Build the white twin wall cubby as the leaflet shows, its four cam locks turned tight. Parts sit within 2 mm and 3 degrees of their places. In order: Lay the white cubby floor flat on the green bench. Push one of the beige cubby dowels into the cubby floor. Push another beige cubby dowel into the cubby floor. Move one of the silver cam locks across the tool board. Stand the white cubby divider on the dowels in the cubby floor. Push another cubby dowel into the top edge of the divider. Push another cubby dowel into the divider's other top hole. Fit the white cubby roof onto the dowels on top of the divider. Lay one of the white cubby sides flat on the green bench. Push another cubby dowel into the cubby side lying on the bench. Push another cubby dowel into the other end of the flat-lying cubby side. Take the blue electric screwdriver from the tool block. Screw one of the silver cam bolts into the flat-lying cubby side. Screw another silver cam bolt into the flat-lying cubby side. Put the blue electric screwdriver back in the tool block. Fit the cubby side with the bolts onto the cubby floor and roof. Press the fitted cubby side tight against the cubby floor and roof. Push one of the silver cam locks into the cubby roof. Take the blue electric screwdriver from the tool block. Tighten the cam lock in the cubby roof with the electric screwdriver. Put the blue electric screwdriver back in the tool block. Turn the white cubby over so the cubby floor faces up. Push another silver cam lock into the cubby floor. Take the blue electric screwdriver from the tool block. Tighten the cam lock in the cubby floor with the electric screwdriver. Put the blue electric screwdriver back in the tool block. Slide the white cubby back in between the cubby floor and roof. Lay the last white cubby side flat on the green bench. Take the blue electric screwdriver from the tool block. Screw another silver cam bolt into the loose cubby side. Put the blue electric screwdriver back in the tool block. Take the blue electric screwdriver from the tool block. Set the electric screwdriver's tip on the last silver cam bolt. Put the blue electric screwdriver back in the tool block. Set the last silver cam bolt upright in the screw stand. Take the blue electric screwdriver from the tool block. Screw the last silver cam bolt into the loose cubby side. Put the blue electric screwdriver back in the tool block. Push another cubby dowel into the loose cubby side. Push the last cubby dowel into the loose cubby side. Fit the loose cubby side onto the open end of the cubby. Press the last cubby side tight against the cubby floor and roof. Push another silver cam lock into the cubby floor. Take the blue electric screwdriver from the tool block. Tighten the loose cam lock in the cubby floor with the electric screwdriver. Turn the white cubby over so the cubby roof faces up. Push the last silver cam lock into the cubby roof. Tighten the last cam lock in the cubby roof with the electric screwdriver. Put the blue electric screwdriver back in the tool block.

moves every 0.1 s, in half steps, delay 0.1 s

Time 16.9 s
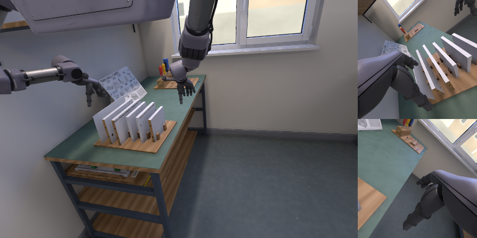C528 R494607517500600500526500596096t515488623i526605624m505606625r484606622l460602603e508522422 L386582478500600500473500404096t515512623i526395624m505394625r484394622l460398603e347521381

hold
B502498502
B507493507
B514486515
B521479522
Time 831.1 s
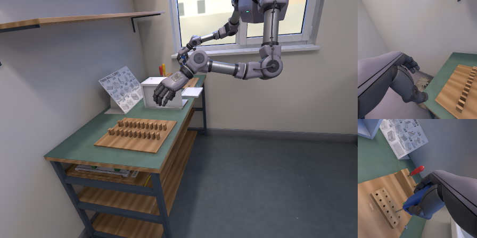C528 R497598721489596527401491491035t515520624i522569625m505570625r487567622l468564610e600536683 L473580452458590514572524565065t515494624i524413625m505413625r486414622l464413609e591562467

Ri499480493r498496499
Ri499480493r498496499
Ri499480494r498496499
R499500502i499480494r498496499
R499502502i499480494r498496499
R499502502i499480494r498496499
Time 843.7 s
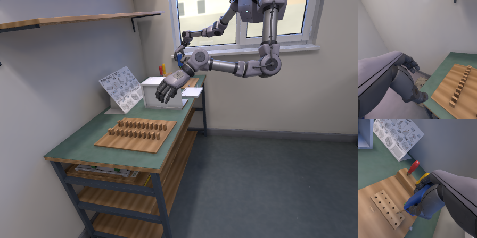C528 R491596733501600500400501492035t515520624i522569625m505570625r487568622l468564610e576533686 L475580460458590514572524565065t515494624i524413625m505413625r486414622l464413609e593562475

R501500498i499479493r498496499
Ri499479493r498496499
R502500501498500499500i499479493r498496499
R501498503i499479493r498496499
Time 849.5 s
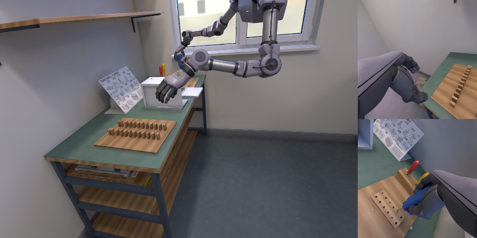C528 R491596733501600500400501492035t515520624i522569625m505570625r487567622l468564610e575533687 L475580460458590514572524565065t515494624i524413625m505413625r486414622l464413609e593562475

Ri499480493r498495499
R499500502i499480493r498494498
Ri499480494r498494498
Ri499480494r498494498
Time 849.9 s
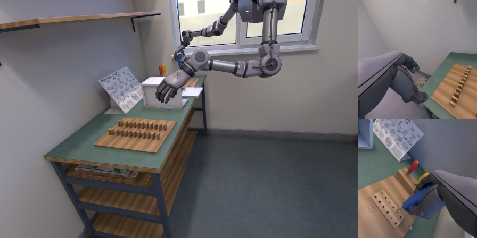C528 R491596734501600500400501492035t515520624i522569625m505570625r487567622l468564610e575532686 L475580460458590514572524565065t515494624i524413625m505413625r486414622l464413609e593562475

Ri499480494r498495498
Ri499479493r498495499
Ri499479493r498495499
Ri499480494r498495499
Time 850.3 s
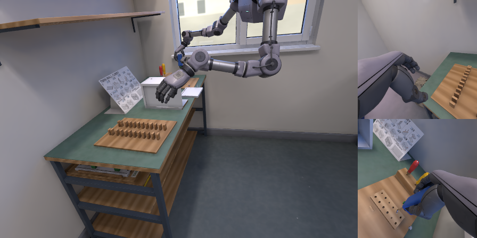C528 R491596734501600500400501492035t515520624i522569625m505570625r487568622l468564610e575532686 L475580460458590514572524565065t515494624i524413625m505413625r486414622l464413609e593562475

R500496500i499480494r498494498
R499494497i499480494r498494498
R500492496i499479493r498494498
R499492493i499479493r498495499
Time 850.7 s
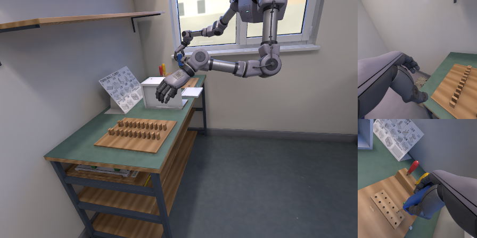C528 R491596733501600500400501492035t515520624i522569625m505570625r487567622l468564610e576533687 L475580460458590514572524565065t515494624i524413625m505413625r486414622l464413609e593562475

R499494493i499479493r498495499
R499496491i499479493r498495499
R500496489i499479493r498494498
R499498487i499479493r498494498
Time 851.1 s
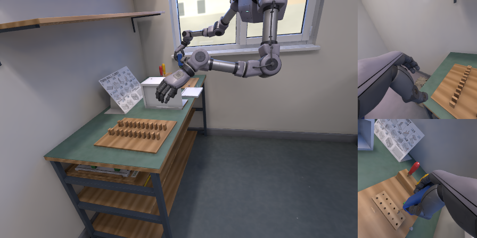C528 R491595731501600500400501492035t515520624i522569625m505570625r487567622l468564610e578534687 L475580460458590514572524565065t515494624i524413625m505413625r486414622l464413609e593562475

R499498491i499479493r498494498
Ri499480493r498495499
Ri499480493r498495499
Ri499480494r498495499
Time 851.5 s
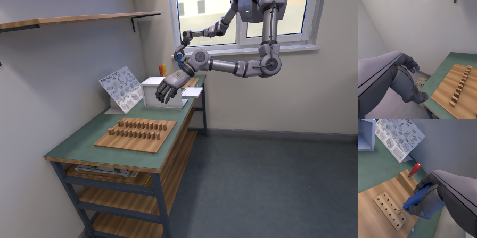C528 R491595730501600500400501492035t515520624i522569625m505570625r487567622l468564610e579534687 L475580460458590514572524565065t515494624i524413625m505413625r486414622l464413609e593562475

Ri499480494r498495498
Ri499480494r498495498
Ri499479493r498495498
Ri499479493r498496499
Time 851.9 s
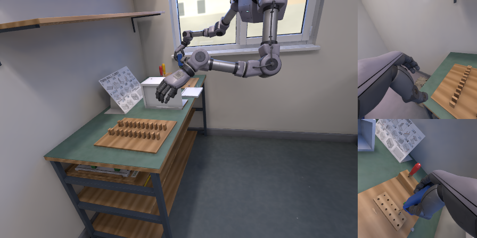C528 R491595730501600500400501492035t515520624i522569625m505570625r487568622l468564610e579534687 L475580460458590514572524565065t515494624i524413625m505413625r486414622l464413609e593562475

Ri499479493r498496499
Ri499480493r498496499
Ri499480493r498496499
R497500501i499480494r498496499
R494504504t504539486i499480494r498496499
R494506504i499480494r498496499
R494506504i499479493r498495499
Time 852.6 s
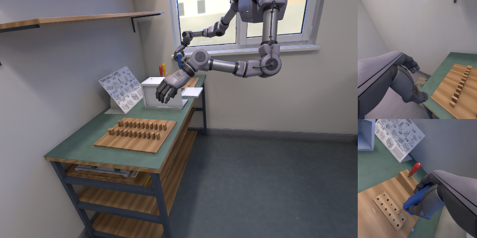C528 R490596730501600500400501492035t515520624i522569625m505570625r487568622l468564610e577534686 L475580460458590514572524565065t515494624i524413625m505413625r486414622l464413609e593562475

R497508501i499479493r498495499
R497508501i499479493r498495499
R499506502i499479493r498495499
R500502504i499479493r498495499
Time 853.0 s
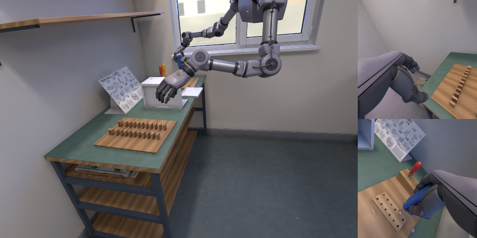C528 R490598730501600500400501492035t515520624i522569625m505570625r487568622l468564610e576535685 L475580460458590514572524565065t515494624i524413625m505413625r486414622l464413609e593562475

Ri499480493r498495499
R500496504i499480493r498495499
R500496504i499480494r498495498
R502498505i499480494r498495498
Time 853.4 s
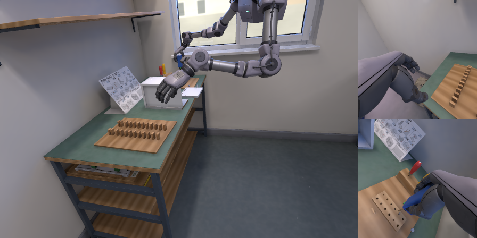C528 R490598731501600500400501492035t515520624i522569625m505570625r487567622l468564610e575534685 L475580460458590514572524565065t515494624i524413625m505413625r486414622l464413609e593562475

R500498504i499480494r498495498
R500498504i499480493r498496499
R500496504i499479493r498496499
Ri499479494r498496499
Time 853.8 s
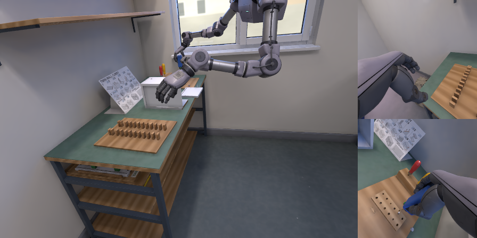C528 R491598732501600500400501492035t515520624i522569625m505570625r487568622l468564610e575534685 L475580460458590514572524565065t515494624i524413625m505413625r486414622l464413609e593562475

R500498504i499480494r498496499
R500498504i499480494r498496499
Ri499479493r498496499
Ri499479493r498496499
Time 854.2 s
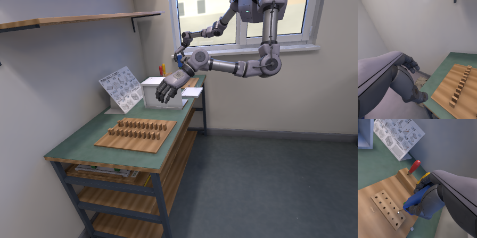C528 R491598732501600500400501492035t515520624i522569625m505570625r487568622l468564610e575534686 L475580460458590514572524565065t515494624i524413625m505413625r486414622l464413609e593562475

Ri499479493r498496499
Ri499479493r498496499
Ri499480493r498496499
Ri499480493r498496499
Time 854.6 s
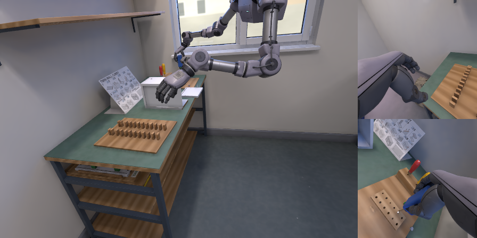C528 R491598732501600500400501492035t515520624i522569625m505570625r487568622l468564610e575534686 L475580460458590514572524565065t515494624i524413625m505413625r486414622l464413609e593562475

Ri499480493r498496499
Ri499480494r498496499
Ri499480494r498496499
R497488501i499480494r498496499
R497474501i499479493r498496499
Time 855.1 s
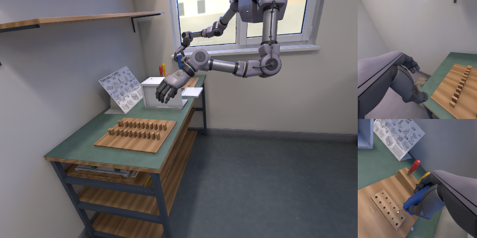C528 R491598732501600500400501492035t515520624i522569625m505570625r487568622l468564610e575533686 L475580460458590514572524565065t515494624i524413625m505413625r486414622l464413609e593562475

R497464503i499479493r498496499
R497462503i499479493r498496499
R497474501i499480493r498496499
R499488502i499480493r498496499
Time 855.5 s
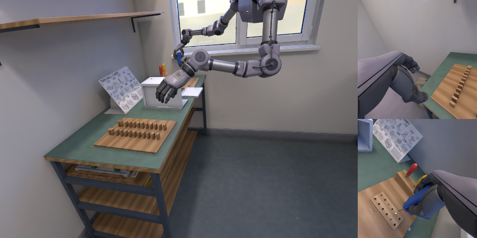C528 R490591733501600500400501492035t515520624i522569625m505570625r487568622l468564610e577532688 L475580460458590514572524565065t515494624i524413625m505413625r486414622l464413609e593562475

R500496500i499480494r498496499
Ri499480494r498496499
Ri499480494r498496499
R501496503500510500500i499479493r498496499
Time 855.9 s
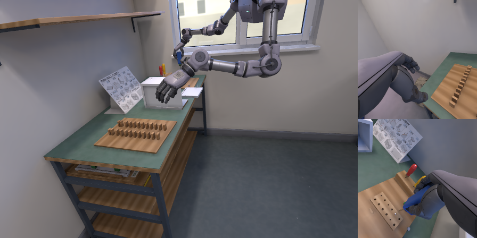C528 R490591733501600500400501492035t515520624i522569625m505570625r487568622l468564610e577532688 L475580460458590514572524565065t515494624i524413625m505413625r486414622l464413609e593562475

R506492507500526500500i499479493r498496499
R510488508500536500500i499479493r498496499
R511488509500538500500i499479493r498496499
R509488510502538501500i499480493r498496499
